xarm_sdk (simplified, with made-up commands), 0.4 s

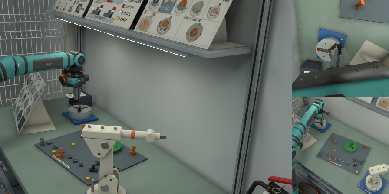R 788 -68 157, 0 0 -100, -99 -16 0, 9. Base. Camera -455 -1405 797, 78 54 -33, 58 -81 4
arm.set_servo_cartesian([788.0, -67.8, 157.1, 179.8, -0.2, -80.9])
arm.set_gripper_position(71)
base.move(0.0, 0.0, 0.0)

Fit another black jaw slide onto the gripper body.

arm.set_servo_cartesian([844.2, 7.5, 117.5, 179.8, -0.1, -78.9])
arm.set_gripper_position(1)
base.move(0.1, 0.1, 0.0)
